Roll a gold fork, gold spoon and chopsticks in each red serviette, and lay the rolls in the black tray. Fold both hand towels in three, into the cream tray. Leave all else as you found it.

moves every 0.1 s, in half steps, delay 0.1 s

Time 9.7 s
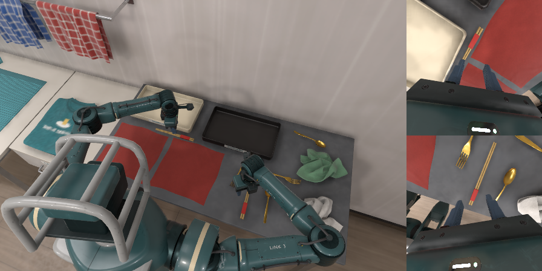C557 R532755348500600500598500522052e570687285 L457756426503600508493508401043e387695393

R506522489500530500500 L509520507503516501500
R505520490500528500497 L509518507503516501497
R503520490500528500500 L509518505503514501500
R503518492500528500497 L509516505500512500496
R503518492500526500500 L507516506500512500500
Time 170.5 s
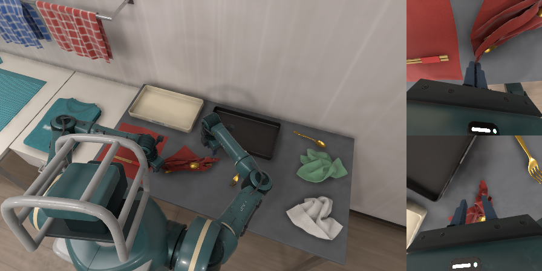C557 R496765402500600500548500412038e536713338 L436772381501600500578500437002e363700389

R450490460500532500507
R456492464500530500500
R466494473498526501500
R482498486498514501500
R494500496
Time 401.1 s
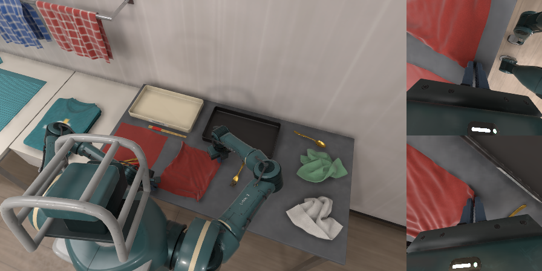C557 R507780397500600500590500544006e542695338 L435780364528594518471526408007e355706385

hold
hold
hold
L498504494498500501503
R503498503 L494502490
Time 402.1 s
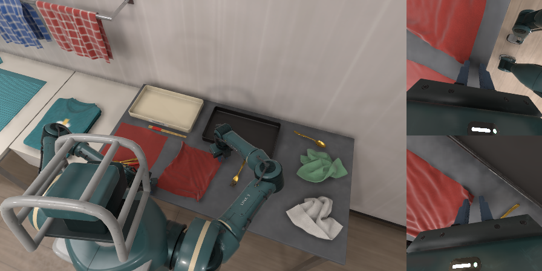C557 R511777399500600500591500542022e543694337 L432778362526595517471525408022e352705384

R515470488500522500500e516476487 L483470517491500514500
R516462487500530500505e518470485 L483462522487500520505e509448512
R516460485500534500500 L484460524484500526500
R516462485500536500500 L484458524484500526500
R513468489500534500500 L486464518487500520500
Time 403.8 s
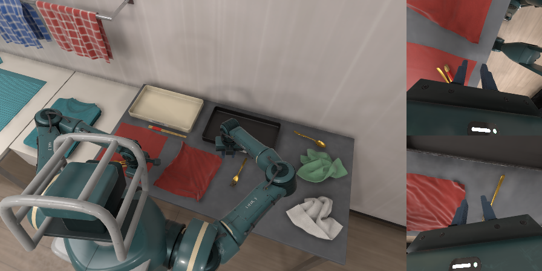C557 R515764395500600501600500501030e548685331 L424765370499600500467500405030e354690388

B500523500
B500526500
B500530500
B500532500
B500534500
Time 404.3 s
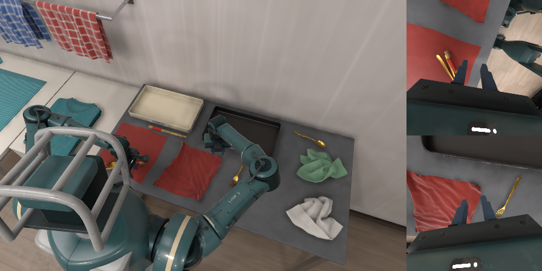C557 R502764399500600501600500501030e536685335 L412765374499600500467500405030e341690392

B500536500
B500537500
B500537500
B500536500
B500535500
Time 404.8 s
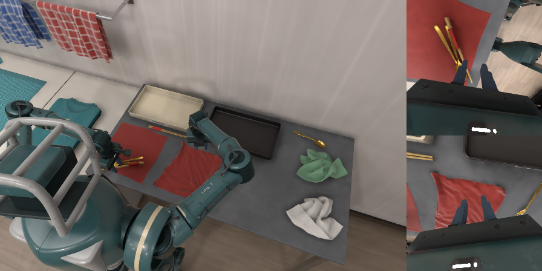C557 R482764406501600501600499501030e513685343 L391765382500600500467500405030e319690400

B500533500
B500531500
B500528500
B500524500
B500520500
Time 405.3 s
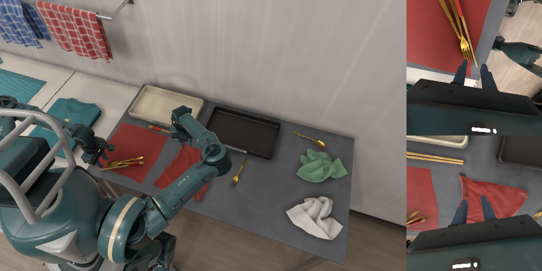C557 R467764411501600501600499501030e500685348 L376765387500600500467500405030e306690404

B500517500
B500512500
B500507500
hold
hold
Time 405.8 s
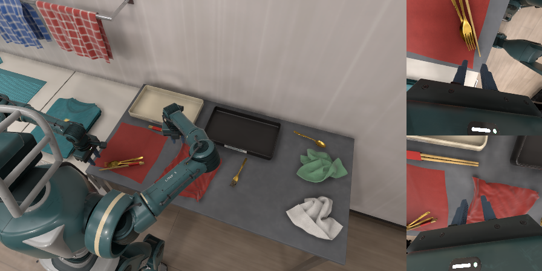C557 R459764414501600501600499501030e493685350 L368765389500600500467500405030e298690407

hold
hold
hold
R491502493500514500500 L501502497500500500497
R479502485500530500500 L504504494500500500494
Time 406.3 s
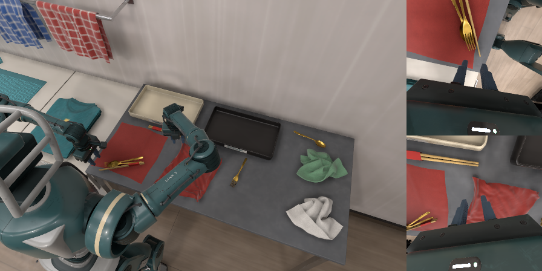C557 R459764414501600501600499500030e493685350 L368765389500600500467500405030e298690407

R473502481500534500500 L506504493
R470504479500534500500 L506504493500500500497
R470504478500534500500 L506504493
R466504475501534502497 L507506491500500500497
R464504473503536501497 L507506491
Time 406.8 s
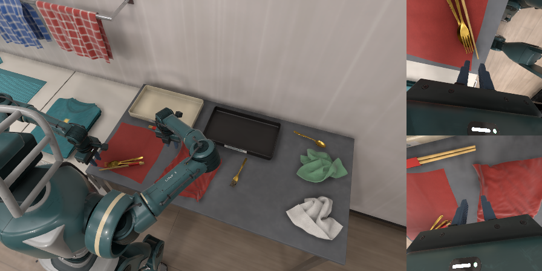C557 R450765407500600500594500465028e493684350 L370766387500600500467500405018e301691408

R464504473500536500500 L507506491
R461504472500534500500 L507506491
R461504472500534500500 L507506491500500500496
R463504472500534500500 L507506491
R464504473500534500500e489494511 L508506493
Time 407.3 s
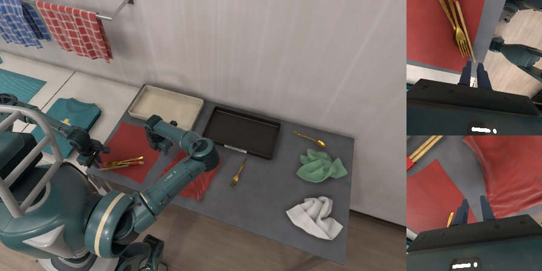C557 R440766399501600501577500436027e492684351 L372768385500600500467500405014e304693409

R462506474501534502500 L508506493
R464506473501534502500 L508506493
R466506475500534500500 L506506493
R468506478500534500500 L506506493500500500497
R470506478500534500500 L504508494
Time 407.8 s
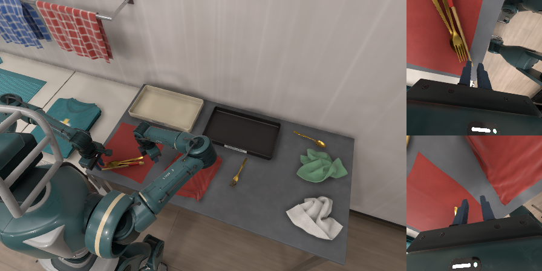C557 R431767393501600501553500415027e489684354 L374769383500600500467500405014e307694410

R470506478500534500500 L505508496
R470508479501534502500 L505506496
R470510478501534502500 L505506496
R470510478500536500500e482502515 L505508496
R468510478500536500500 L505508496
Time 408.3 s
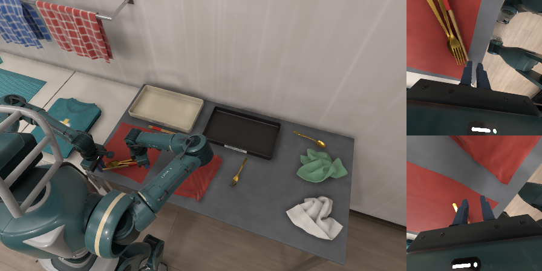C557 R424769387501600501526501403027e487686356 L375771382500600500467500405011e309695410

R470510479500536500500 L505508496
R473510481501534502500 L505508496
R476508484501528502500 L503506497
R477506485498520501500e496540501 L501504497
R479506489500518500500e511610479 L502504499
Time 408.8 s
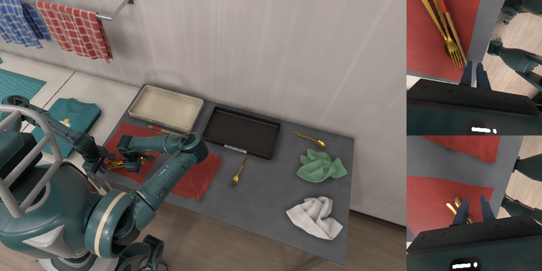C557 R416772382501600501496501400027e483688359 L376773381500600500468500405011e311697411

R483506489500518500500e508664456 L504504499
R490506491500520500500e491668443 L504504499
R490508491500522500500e471648443 L501504497
R487508490502524499500e455626447 L501504497
R487506490501524497500e443612449
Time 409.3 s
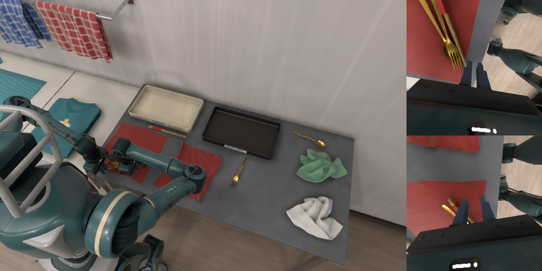C557 R412773379500600500474500403027e478731346 L377774380500600500467500405011e312698411

R493504492501516497500e458570465 L502502499
R499502496500506500500e483526485
hold
hold
R499510498 L502508499
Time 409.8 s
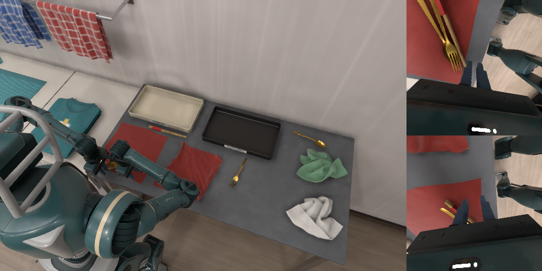C557 R411774378500600500467500406027e473741341 L377775380500600500467500405011e312698411

R499522498 L504516499
R499528498 L506522498
R499528498 L506522498
R499524496 L504520499
R499516498500500500497 L504514500
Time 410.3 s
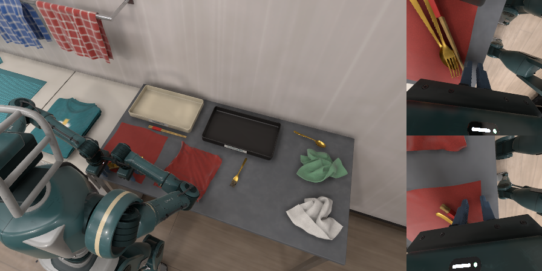C557 R411780377500600500467500406027e473742339 L379780379500600500467500405011e314702411

R501508502 L505506502
R501508504500500500492 L504502505
R502506506 L504500511
R503506507501500497493 L507500517
R504506509 L509500522
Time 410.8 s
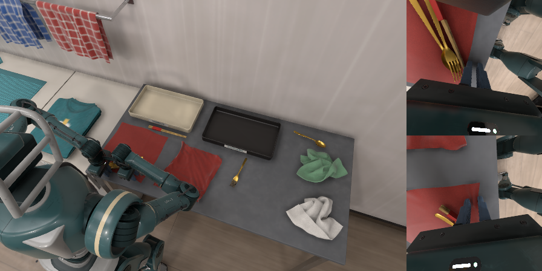C557 R411780378500600500467500405013e473742339 L380781381500600500467500405011e315702411

R506506509500500500496 L508500525
R506506509 L508498525
R506506509500502500497 L510498524
L510500524e505490502
R501506504 L509500522
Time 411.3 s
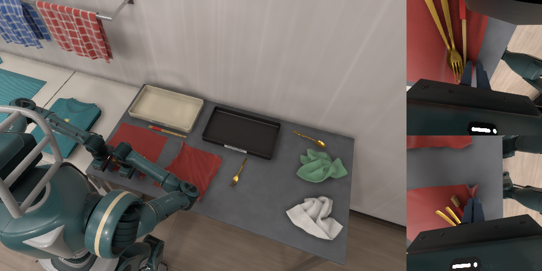C557 R411780380500600501467501406002e473742340 L382781388500600500467500405011e315700411

R501506504 L509500522
L509500522
L509500522
L509500522
L510500524
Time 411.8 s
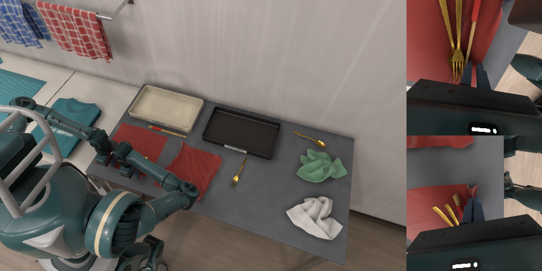C557 R411780380500600501467501406002e473741340 L384781394499600500467500405011e316699411

L511500523
L511500522
L509500522
L507500519
L506502515
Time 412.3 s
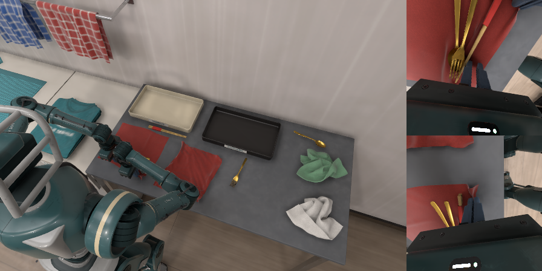C557 R411780380500600501467501406002e473741340 L387781399499600500467500405011e317699411

L504502511
L501498508500500500505
L494488500
L486478491500500500510
L478472483
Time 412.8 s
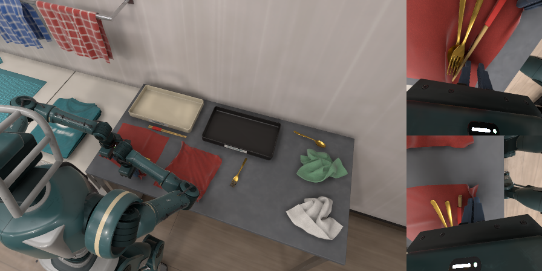C557 R411780380500600501467501406002e473741340 L386778401499600500467500405022e316698411

L470474479500500500503
L463488476e468486495
L457502474500500500503
L457510474
L461512477
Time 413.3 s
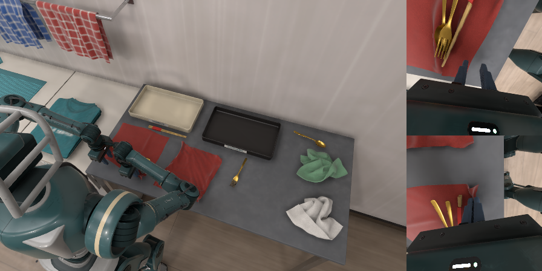C557 R411780380500600501467501406002e473742340 L377775395500600501467500405028e309695410

L478506487
L492502497
hold
hold
L500502500
L500512500
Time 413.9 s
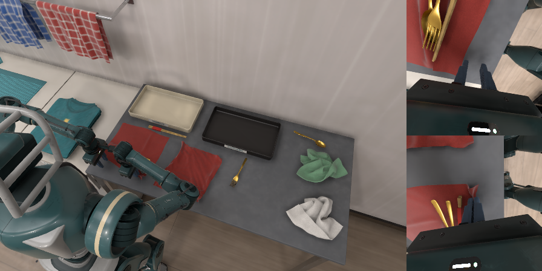C557 R411780380500600501467501406002e473742340 L373776392500600500467500405028e304696409

L497522499
L497524499
L498520501
L498512501
hold
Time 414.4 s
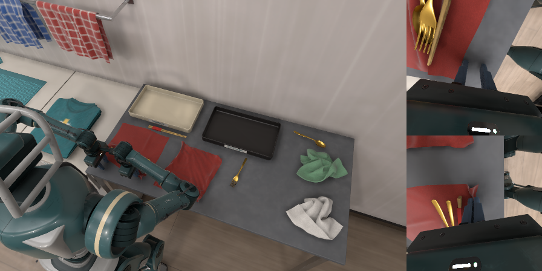C557 R411780380500600501467501406002e473742340 L372782392500600500467500405028e304699409

hold
L500500500500500500497
L501500502500500500497
L501500504500500500496
L502500506
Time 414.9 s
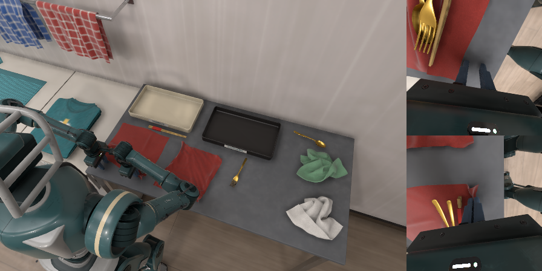C557 R411780380500600501467501406002e473742340 L372782392500600500467500405021e304699408

L504500505500500500493
L502500506
L503500507500500500495
L503500507
L503500507500500500497
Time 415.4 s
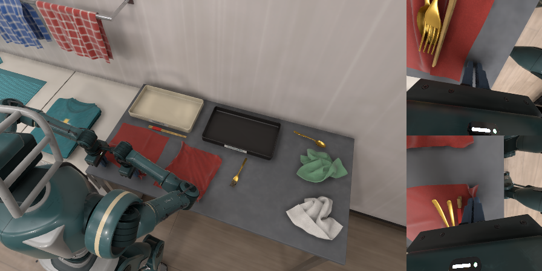C557 R411780380500600501467501406002e473742340 L373782393500600500467500405008e304699409

L502500506
L502500506
hold
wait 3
L501502502
hold
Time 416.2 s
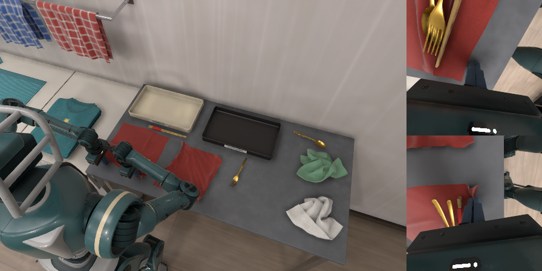C557 R411780380500600501467501406002e473742340 L373782395500600500467500405000e305699409

L501500502
hold
hold
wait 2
L496492506500500500511
L493482509500500500520
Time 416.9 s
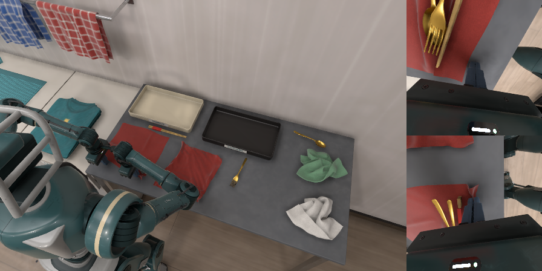C557 R411780380500600501467501406002e473742340 L373782395500600500467500406000e305699409

L492480512
L489484515498500501514
L489494526
L492502533500500500503
L494506535
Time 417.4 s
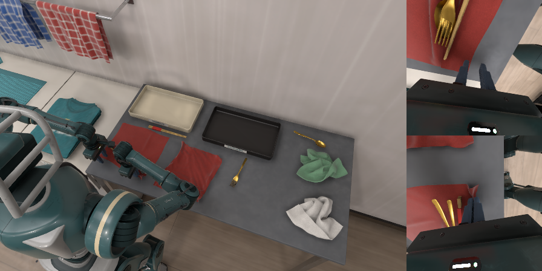C557 R411780380500600501467501406002e473742340 L371778399500600500467500406025e301696408

L496508527e496494500
L498512516
L500514506
L500514500
L500510500
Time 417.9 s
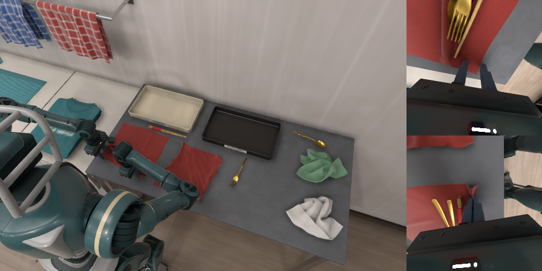C557 R411780380500600501467501406002e473741340 L370780405500600500467500405028e300696408

L500506500
hold
hold
L501502502500500500497
hold
L501502502
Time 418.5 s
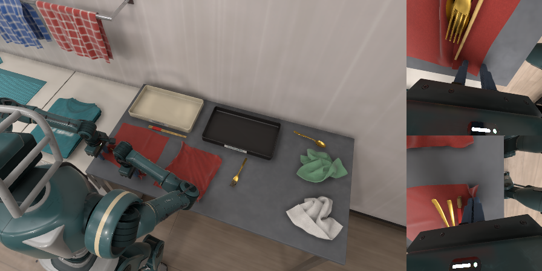C557 R411780380500600501467501406002e473741340 L370781405500600500467500406028e301697408

hold
L501502504500500500494
L502502506
L502502506500500500493
L501502508
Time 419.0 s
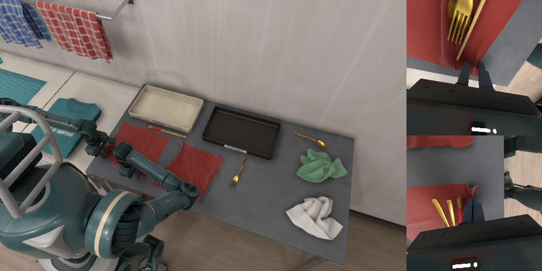C557 R411780380500600501467501406002e473741340 L370782405500600500467500406019e301697408

L501502508500500500496
L503502507
L503502507500500500497
hold
L500502504500500500497
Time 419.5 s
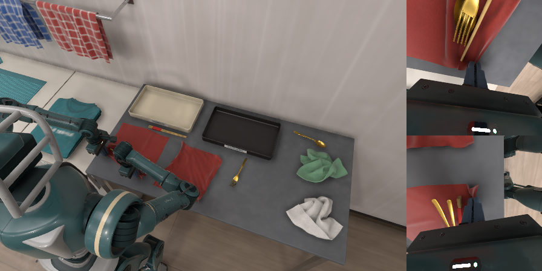C557 R411780380500600501467501406002e473741340 L370782407500600500467500406002e301697408

hold
L501502504
L501502504
hold
hold
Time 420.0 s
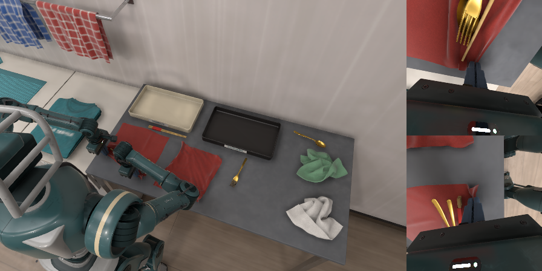C557 R411780380500600501467501406002e473741340 L371782408500600500467500406002e301697408

hold
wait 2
L498498494
R502504499 L496494489
R502502499 L494492485
R500500500 L493494483
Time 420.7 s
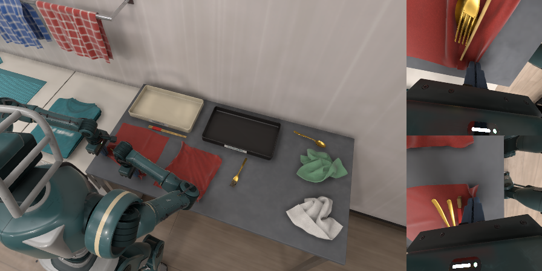C557 R412780380500600501467501406002e473741340 L370781406500600500467500406002e300696408

R500498500 L493496481
L492498480
R500498500 L492498480
R500496500 L491498478
L491500478
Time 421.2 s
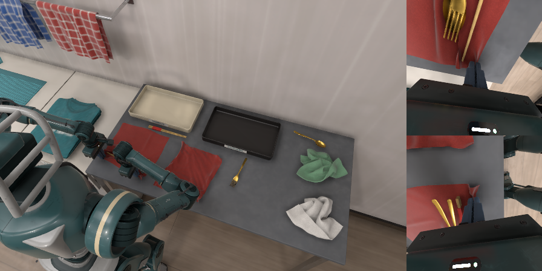C557 R412780380500600501467501406002e473741340 L368780401500600500467500406002e299696407

L492500480
R500500500 L493500481
L495500487
L497500493
hold
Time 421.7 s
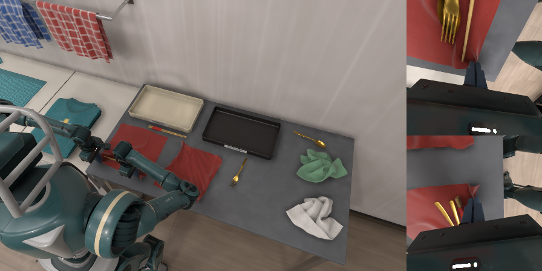C557 R412780380500600501467501406002e473741340 L366779396500600500467500406002e297697406

hold
hold
R501492504498500501500 L501494504496500501500
R504486509494500502500 L505488507494500502500e504486505
R504482511493500503500 L506484510493500503500
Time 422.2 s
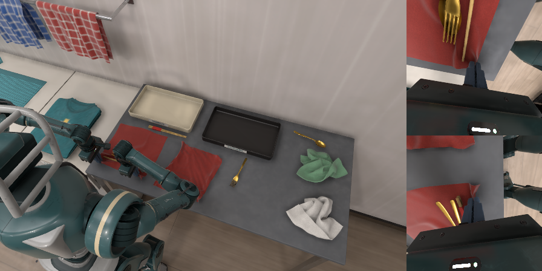C557 R412778381500600500467500406002e473741340 L366779397499600498467498406002e297696406

R505480513493500503500 L505482513493500503500
R506480515493500503500 L503482514493500503500
R506482515492500501500 L503482514493500503500
R503484514492500501500 L505484513493500503500
R503484514493500503500 L505484513493500503500
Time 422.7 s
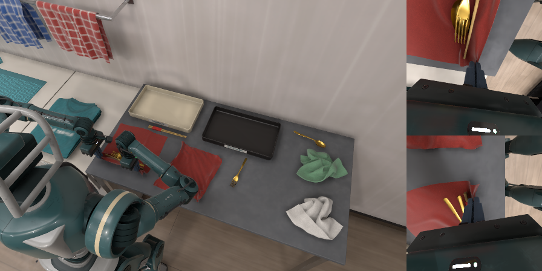C557 R413773385497600491467491406002e472738345 L368773400496600491467490406002e299693407

R506484515493500503500e501484514 L505486513493500503500
R506486515493500503500e505478517 L505486513493500503500
R506488515493500503500e507476517 L506486515493500503500
R505488513493500503500e504478516 L506488515493500503500
R505488513493500503500e503480514 L506490515493500503500
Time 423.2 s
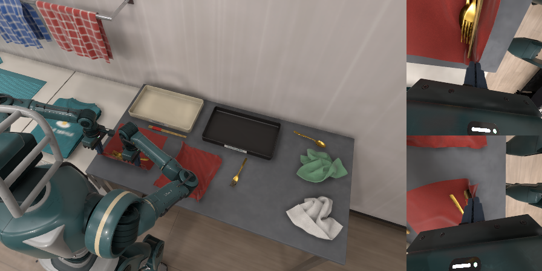C557 R414769388495599485468484407002e473734349 L369770404494599484468483407002e301692408

R506492515493500503500e501480514 L506492515493500503500
R507494517493500503500e502480516 L506494515492500501500
R507494517493500503500e502480516 L507494517492500501500
R507496519491500504500e498480516 L505494519491500504500
R505496519491500504500e496478517 L505496519491500504500
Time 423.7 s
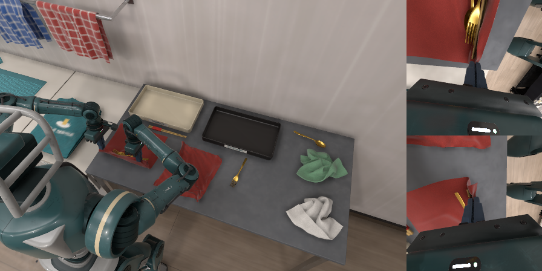C557 R416767393492597476468475408002e473727354 L371768409491597476468474409002e305691409

R505496519491502504500e496478517 L507498517491500504500
R507496517491502504500e497482514 L507498517491500504500
R508498514493500503500e497482514 L506496515493500503500
R504498511494500502500e498484512 L504498511494500502500
R502498506 L502498506
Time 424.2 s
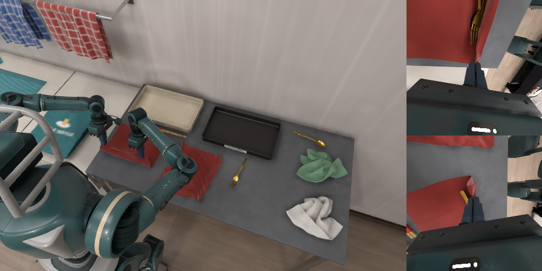C557 R418767397489595469469467411002e472723357 L372767413489594469469467411002e309692411

hold
hold
hold
hold
hold
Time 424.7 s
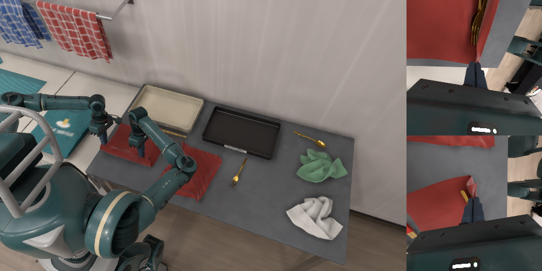C557 R418766398489594469469467411002e472722358 L372767413488594468469466411002e309692411

L500500500498500501500
hold
R501502504496500501500 L501502504498500501500
R504506509493500503500e493490509 L504506509494500502500
R504508516491500504500e491484514 L506510515490500502500
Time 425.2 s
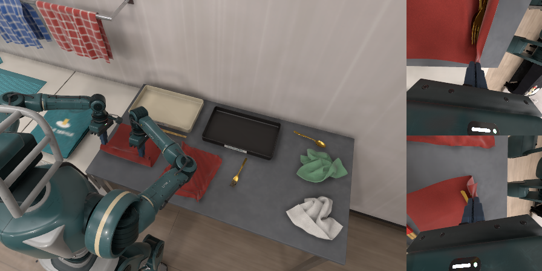C557 R418767398488594467469465412002e472722358 L372767414488594467469465412002e310693411

R507512519488500503500e485486517 L507512519488498503500
R507514519488500503500e481488516 L506512521489500504500
R507512519489500504500e481488516 L506512521489500504500
R507514517491500504500e481488516 L507516517489500504500
R506516515491500504500e478490515 L505516513491500504500
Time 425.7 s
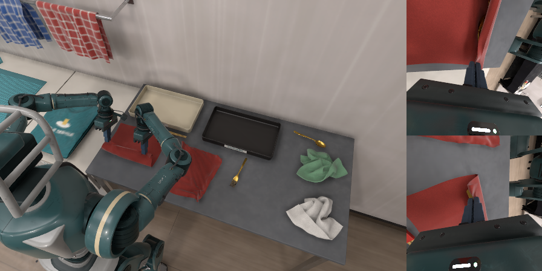C557 R420770403485589457470454416002e467718362 L374771419485589456471454416002e317696412

R505516513491500504500e477492513 L503516514491500504500
R505516513493500503500 L503518514491500504500
R504518511494500502500 L504520511493500503500
R503518507494500502500 L503520507
R501520504 L501520504498500501500
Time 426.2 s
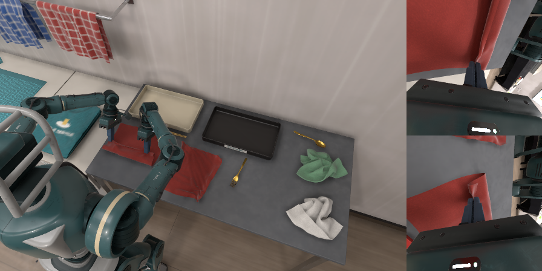C557 R421775406482585450472447420002e460717366 L375776422482584449473446420002e326702412

R500520500 L500520500
R499518496 L499516496
L499508498
hold
hold
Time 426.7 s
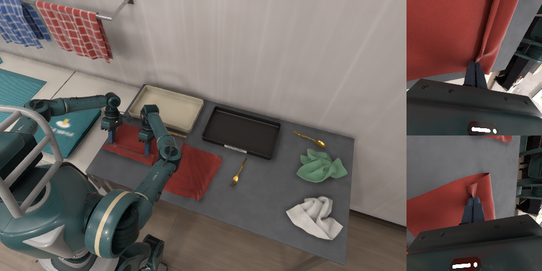C557 R421779406483585449472447420002e459718366 L375779422482584449473446421002e327704411

hold
R500500500498500501514 L500500500500500500514
R500500500498500501507 L500500500500500500507
R500500500500500500500
hold
